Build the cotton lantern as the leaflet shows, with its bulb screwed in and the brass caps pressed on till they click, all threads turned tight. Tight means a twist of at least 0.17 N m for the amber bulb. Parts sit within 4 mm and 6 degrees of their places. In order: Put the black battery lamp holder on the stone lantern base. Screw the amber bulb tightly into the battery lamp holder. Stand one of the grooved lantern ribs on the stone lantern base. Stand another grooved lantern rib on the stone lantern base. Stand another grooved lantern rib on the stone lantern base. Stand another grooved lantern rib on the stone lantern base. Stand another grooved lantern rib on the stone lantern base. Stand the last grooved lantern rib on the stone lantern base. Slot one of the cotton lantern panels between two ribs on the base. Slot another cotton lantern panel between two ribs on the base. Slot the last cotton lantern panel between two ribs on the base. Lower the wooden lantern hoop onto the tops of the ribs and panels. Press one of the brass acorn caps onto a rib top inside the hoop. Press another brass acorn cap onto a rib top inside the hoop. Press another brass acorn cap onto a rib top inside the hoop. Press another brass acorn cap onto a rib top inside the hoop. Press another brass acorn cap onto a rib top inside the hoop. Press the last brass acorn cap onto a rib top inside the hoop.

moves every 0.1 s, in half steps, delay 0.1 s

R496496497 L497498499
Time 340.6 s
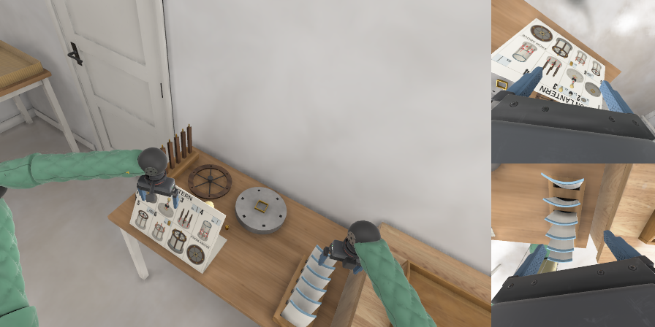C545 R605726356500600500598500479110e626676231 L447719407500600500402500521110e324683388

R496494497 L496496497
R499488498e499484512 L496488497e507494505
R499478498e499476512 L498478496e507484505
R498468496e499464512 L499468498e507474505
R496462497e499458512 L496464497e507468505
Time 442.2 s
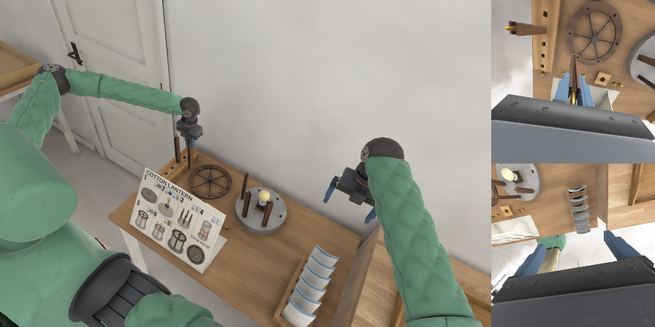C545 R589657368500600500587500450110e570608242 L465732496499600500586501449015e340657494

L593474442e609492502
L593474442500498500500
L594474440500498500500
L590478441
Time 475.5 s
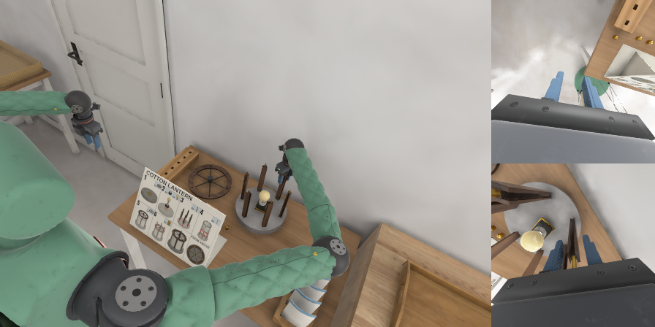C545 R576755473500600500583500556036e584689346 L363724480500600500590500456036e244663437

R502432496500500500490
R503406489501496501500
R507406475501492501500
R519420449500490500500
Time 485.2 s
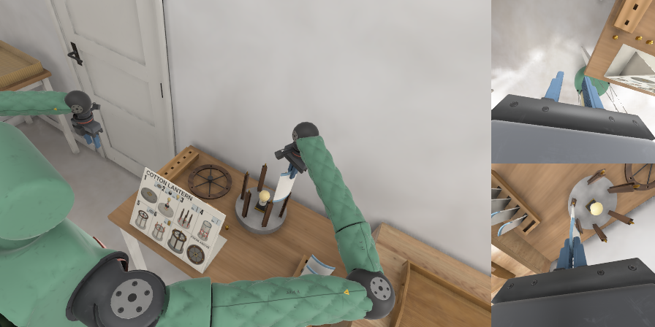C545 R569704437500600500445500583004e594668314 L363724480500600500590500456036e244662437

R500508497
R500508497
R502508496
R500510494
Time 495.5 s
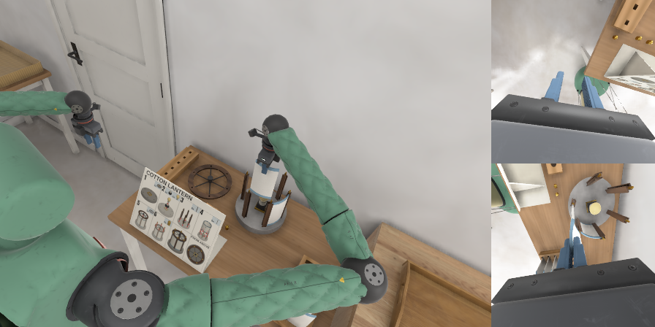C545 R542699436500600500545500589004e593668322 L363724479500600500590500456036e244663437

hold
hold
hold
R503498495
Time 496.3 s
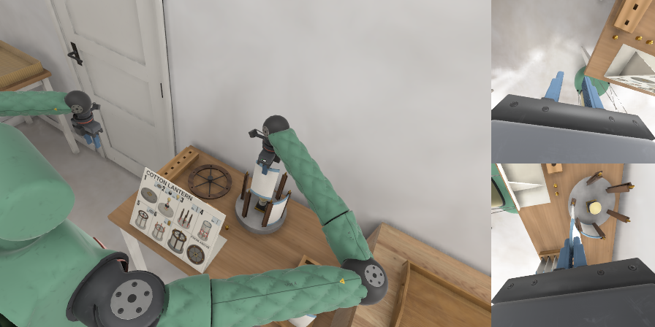C545 R542699435500600500545500589004e593668322 L363724480500600500590500456036e244663437

hold
R502500496
R502504496
R502508496
R502510496
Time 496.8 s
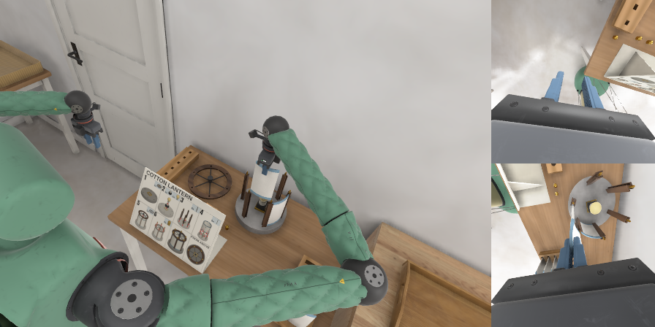C545 R543700435500600500545500589004e593669322 L363724480500600500590500456036e244663437

R502510496
R500508497
R500508497
R500508497
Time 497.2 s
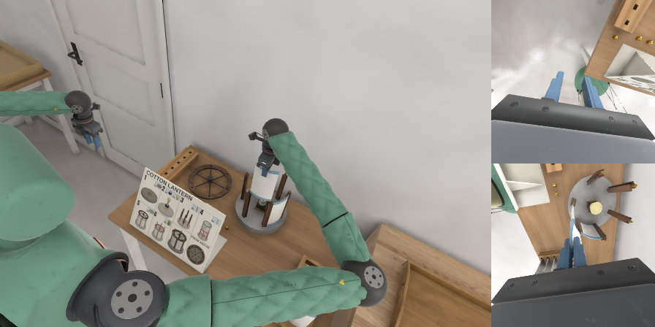C545 R543702435500600500545500589004e593670321 L363724480500600500590500456036e244663437

R500508497
R500508497
R500508497
R502510496
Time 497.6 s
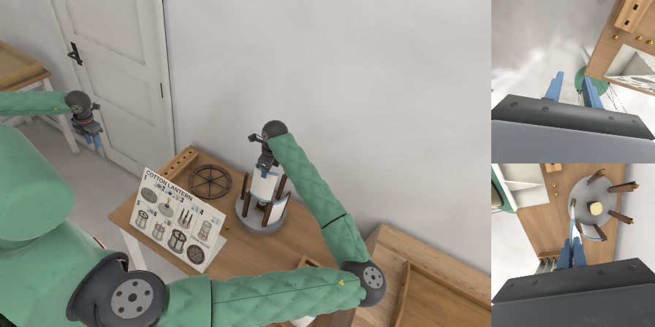C545 R543704435500600500545500589004e593671321 L363724480500600500590500456036e244663437

R502510496
R500508497
R500508497
R500508497
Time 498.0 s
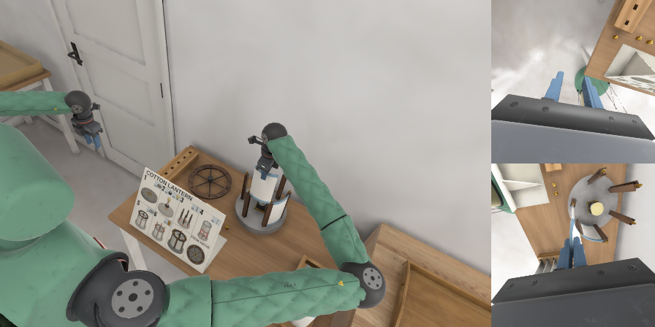C545 R543707435500600500545500589004e593672321 L363724480500600500590500456036e244663437

R500508497
R500508497
hold
hold
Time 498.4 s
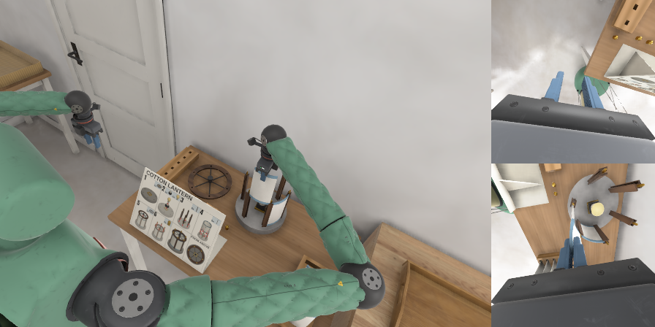C545 R543709435500600500545500589004e593673321 L363724480500600500590500456036e244663437

hold
R502534496e497514505
R502572496e497526500
R502600496e496536501
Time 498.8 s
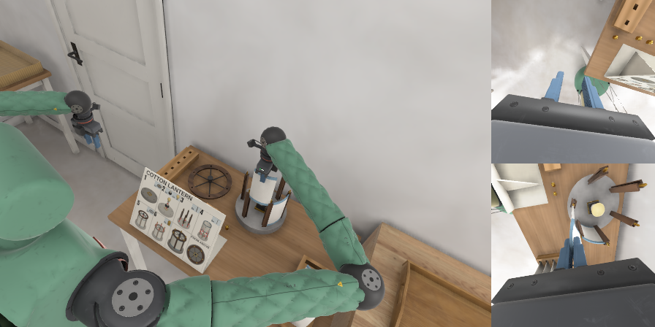C545 R543714435500600500545500589004e593674321 L363724480500600500590500456036e244663437

R500606497
R500610497
R500608497
R500594497
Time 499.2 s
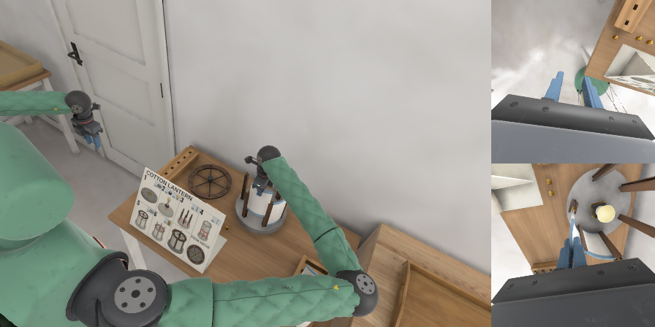C545 R543736435500600500545500589004e592682319 L363724480500600500590500456036e244662437

R500580497
R500558497
R502538496500500500518e497514505
R500516497
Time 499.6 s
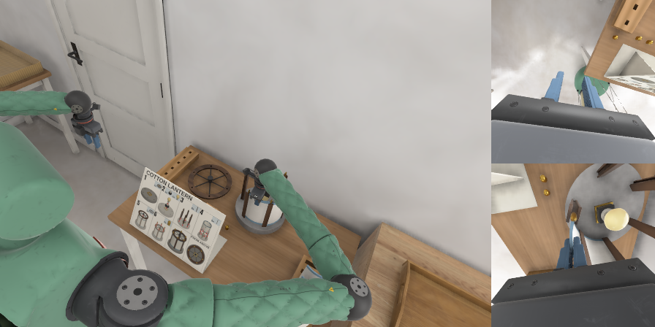C545 R543752435500600500545500589004e591689319 L363724480500600500590500456036e244662437

R501504499
hold
R502492496
R502464496
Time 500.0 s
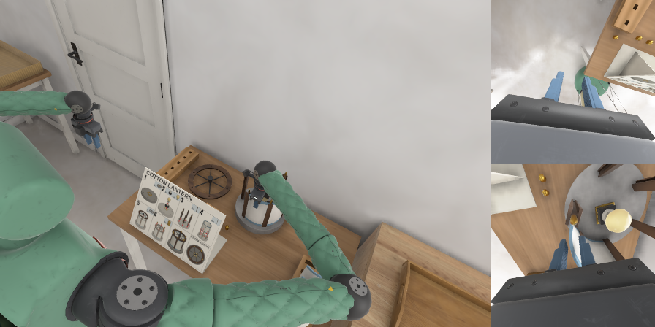C545 R543753435500600500545500589022e591689319 L363724480500600500590500456036e244662437

R503432495500500500504
R509418484
R522424467
R540444443501502501500
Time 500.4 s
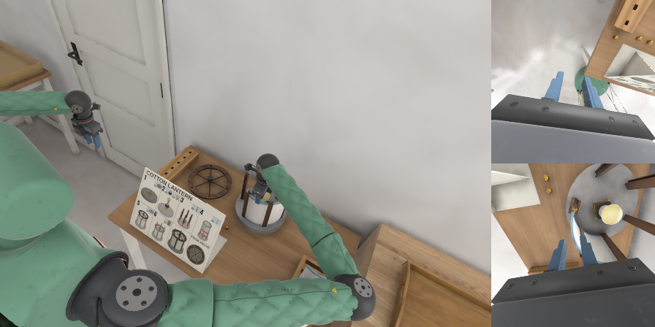C545 R545739432500600500545500589026e593684315 L363724480500600500590500456036e244662437

R557464420500504500500e512470414
R568480405500504500500
R569488403500502500500
R568498405500502500500
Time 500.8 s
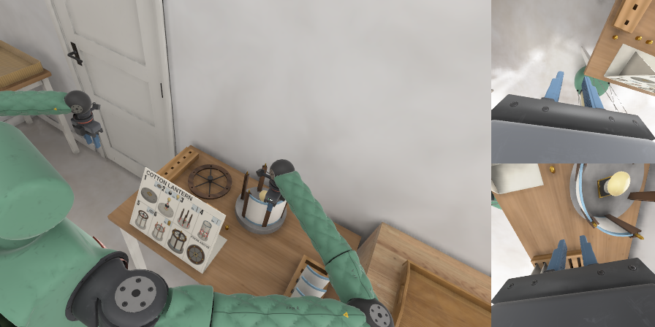C545 R556734418500600500547500588026e594679300 L363724479500600500590500456036e244662437

R565502407500502500500
R568506405500504500500
R566508406
R565510407500502500500
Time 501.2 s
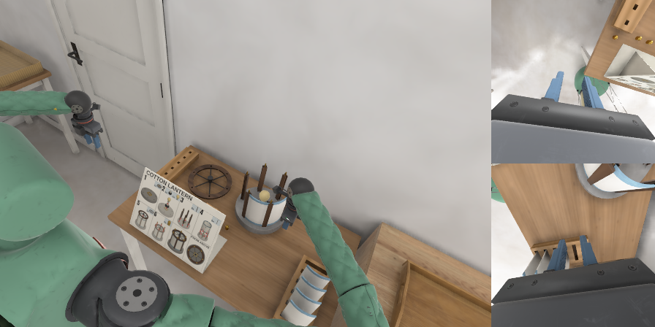C545 R569735399500600501549499587026e593675277 L363724479500600500590500456036e244662437

R566510406500502500500
R565510407500504500500
R565514407
R565518410
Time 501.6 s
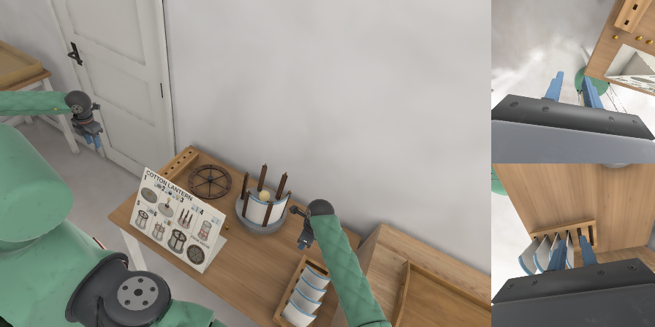C545 R583738380500600501551499586026e588670256 L364724479500600500590500456036e244662437

R562522413499502499500
R551524425
R540530440500504500500
R523534466
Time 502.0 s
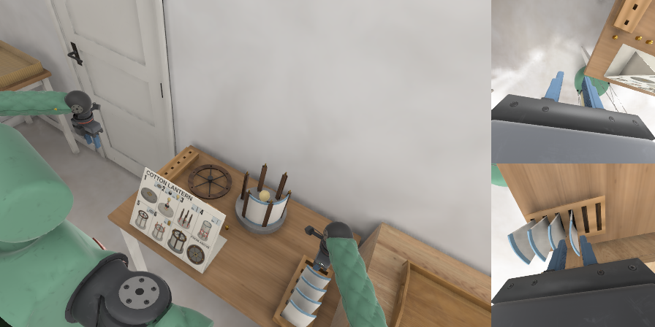C545 R596744362500600500552500585026e582664239 L364724479500600500590500456036e244662438

R511534485
R500520497
hold
hold
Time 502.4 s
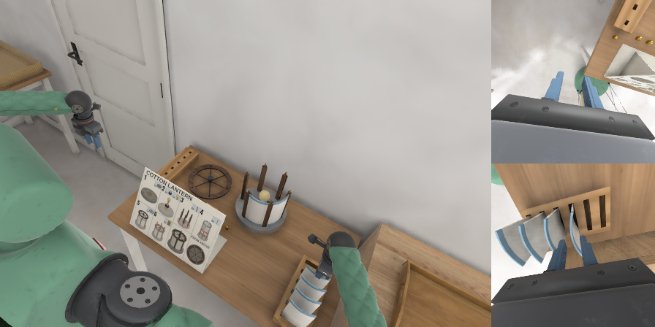C545 R598749360500600500553500585026e581664238 L364724480500600500590500456036e245662438

hold
hold
R497498500
R496496501
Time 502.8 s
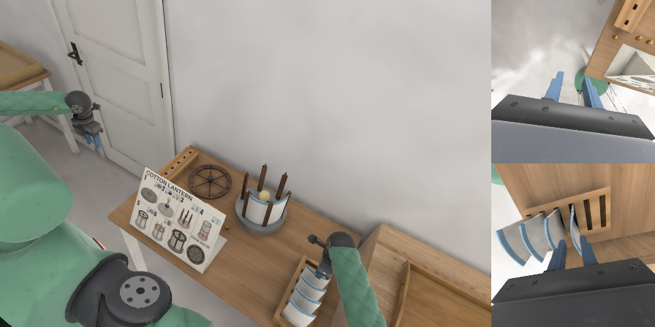C545 R598749360500600500553500585026e581664238 L364724479500600500590500456036e245662438

R496496501
R496496501
hold
hold
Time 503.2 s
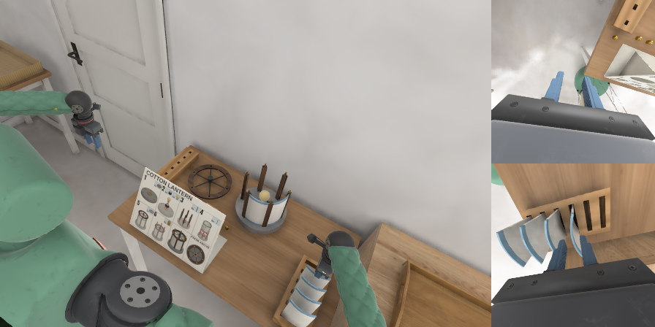C545 R597749361500600500553500585026e581664238 L364724479500600500590500456036e245662438

R499518496
R499538496
R497546497
R500540500
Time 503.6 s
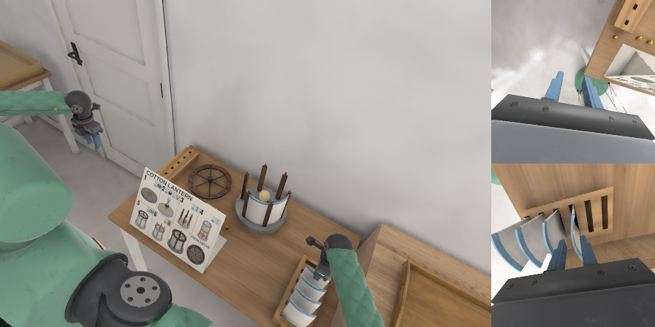C545 R597755361500600500553500585026e582665240 L364724479500600500590500456036e245662438

R499532499
R497522497
R497510497
hold
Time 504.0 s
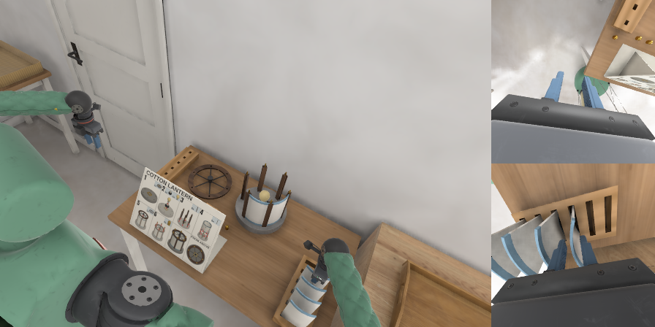C545 R597761360500600500553500585026e582667241 L364724479500600500590500456036e245662438

hold
R497496500500500500480
hold
hold
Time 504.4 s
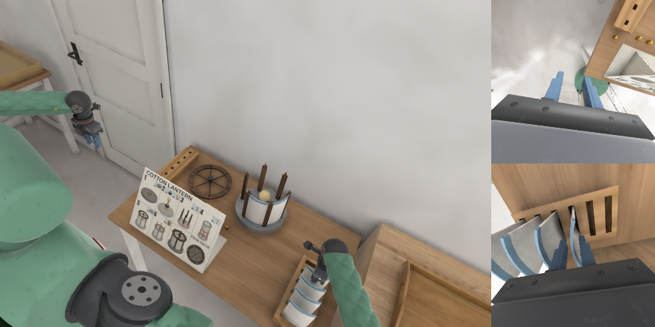C545 R597761360500600500553500585012e582667241 L364724479500600500590500456036e245662438

hold
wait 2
R499472499
R499446499
R499430499
